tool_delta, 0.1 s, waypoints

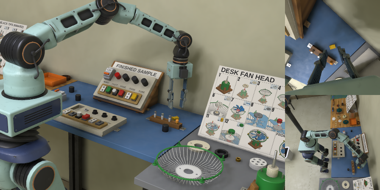R 179 625 1587, -1 100 -1, 94 1 34, 42. Base. Camera 704, 2 35 94, 100 -5 0

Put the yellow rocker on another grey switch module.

R501498499499500500500 B500500500
